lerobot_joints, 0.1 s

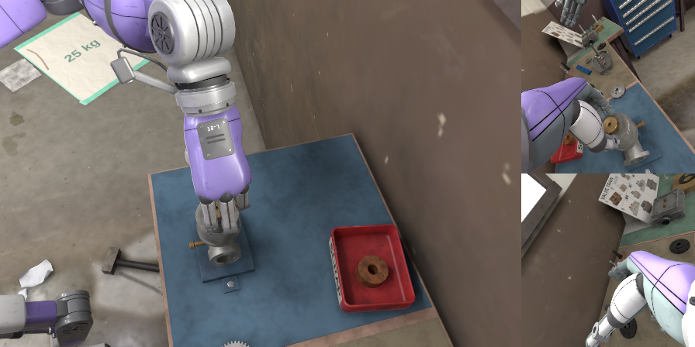R joints 89 107 -28 141 -116 66 -18, 467 -352 270, 88 37 -29, 26 -90 -36, 96, tips 15 -12 123, 21 106 124, 4 106 125, -13 107 122. L joints 133 32 -85 95 116 -67 -27, 491 -12 131, 0 1 -100, 0 100 1, 32, tips 15 -23 124, 24 -70 125, 6 -71 126, -10 -40 66. Torso joints 320. Camera 470 -280 611, 16 52 -84, 96 -28 1
{"right_j1.pos": 88.6, "right_j2.pos": 106.9, "right_j3.pos": -27.8, "right_j4.pos": 140.5, "right_j5.pos": -116.3, "right_j6.pos": 66.5, "right_j7.pos": -18.2, "right_grip.pos": 100, "right_thumb_x.pos": 14.9, "right_thumb_y.pos": -12.0, "right_thumb_z.pos": 123.1, "right_index_x.pos": 21.1, "right_index_y.pos": 105.7, "right_index_z.pos": 124.2, "right_middle_x.pos": 3.9, "right_middle_y.pos": 106.3, "right_middle_z.pos": 125.3, "right_ring_x.pos": -12.5, "right_ring_y.pos": 106.7, "right_ring_z.pos": 121.6, "left_j1.pos": 133.2, "left_j2.pos": 32.1, "left_j3.pos": -84.5, "left_j4.pos": 95.5, "left_j5.pos": 115.6, "left_j6.pos": -67.0, "left_j7.pos": -27.4, "left_grip.pos": 33, "left_thumb_x.pos": 14.5, "left_thumb_y.pos": -23.4, "left_thumb_z.pos": 124.3, "left_index_x.pos": 24.0, "left_index_y.pos": -70.0, "left_index_z.pos": 125.2, "left_middle_x.pos": 6.4, "left_middle_y.pos": -71.0, "left_middle_z.pos": 125.6, "left_ring_x.pos": -9.9, "left_ring_y.pos": -40.3, "left_ring_z.pos": 65.8, "t1.pos": 320.4}

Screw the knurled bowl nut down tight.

{"right_j1.pos": 88.6, "right_j2.pos": 107.0, "right_j3.pos": -28.1, "right_j4.pos": 140.6, "right_j5.pos": -116.6, "right_j6.pos": 66.3, "right_j7.pos": -18.0, "right_grip.pos": 100, "right_thumb_x.pos": 14.9, "right_thumb_y.pos": -12.0, "right_thumb_z.pos": 123.1, "right_index_x.pos": 21.1, "right_index_y.pos": 105.6, "right_index_z.pos": 124.2, "right_middle_x.pos": 3.9, "right_middle_y.pos": 106.3, "right_middle_z.pos": 125.3, "right_ring_x.pos": -12.6, "right_ring_y.pos": 106.7, "right_ring_z.pos": 121.6, "left_j1.pos": 139.7, "left_j2.pos": 36.0, "left_j3.pos": -91.4, "left_j4.pos": 107.4, "left_j5.pos": 100.3, "left_j6.pos": -57.1, "left_j7.pos": 7.9, "left_grip.pos": 34, "left_thumb_x.pos": 14.7, "left_thumb_y.pos": -23.3, "left_thumb_z.pos": 124.3, "left_index_x.pos": 24.0, "left_index_y.pos": -69.5, "left_index_z.pos": 124.9, "left_middle_x.pos": 6.5, "left_middle_y.pos": -70.9, "left_middle_z.pos": 125.6, "left_ring_x.pos": -9.9, "left_ring_y.pos": -40.3, "left_ring_z.pos": 65.9, "t1.pos": 321.6}
